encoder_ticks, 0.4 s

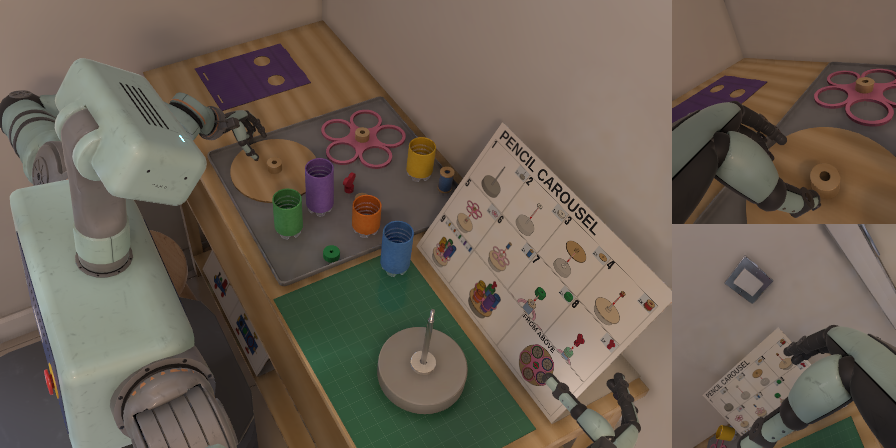R joints 10 79 28 96 -75 66 -131, 495 -402 368, 24 97 -7, 90 -25 -37, 81, tips 13 -10 103, 18 89 104, 3 90 105. L joints -19 71 13 127 47 -64 121, 423 440 68, 44 -33 -83, -60 -80 0, 37, tips 13 -5 104, 13 -73 105, 5 -36 62. Torso joints 210. Base. Camera 49 -641 1116, 30 58 -75, 89 -45 1
2162,2945,2364,3145,1199,2802,554,81,13,-10,103,18,89,104,3,90,105,1834,2853,2191,3495,2584,1324,3426,37,13,-5,104,13,-73,105,5,-36,62,210,0,0,2048

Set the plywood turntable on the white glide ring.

2162,2945,2363,3144,1199,2802,554,81,13,-10,103,18,89,104,3,90,105,1879,2833,2138,3483,2555,1310,3435,31,13,-9,104,13,-68,105,5,-36,62,210,0,0,2048
